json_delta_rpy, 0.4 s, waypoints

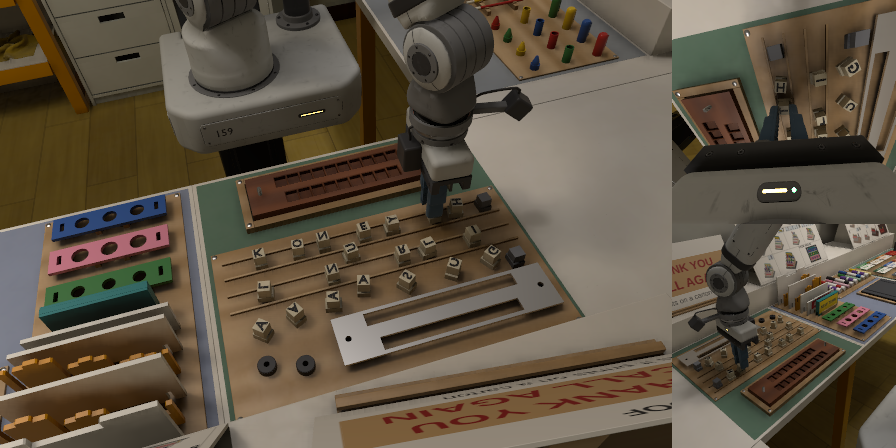R 488 206 838, 0 0 -100, 100 -8 0, 14. Camera 922 -12 1349, -64 13 -75, 27 96 -6

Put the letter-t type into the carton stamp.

{"arm": {"position": {"x": -8.5, "y": -9.8, "z": 37.7}, "rotation": {"roll": 0.0, "pitch": 0.4, "yaw": -10.0}, "grip": 0.00}}
